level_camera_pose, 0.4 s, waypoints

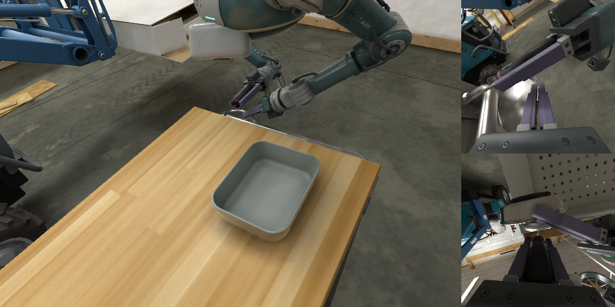R -45 494 742, -57 0 -82, 78 -30 -54, 30. L -17 551 752, -67 57 47, 72 35 59, 4. Camera 1395, -9 69 72, 99 14 0
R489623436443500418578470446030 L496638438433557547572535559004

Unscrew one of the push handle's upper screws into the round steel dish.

R488624434443500418566441454000 L496638438433557547572536559000
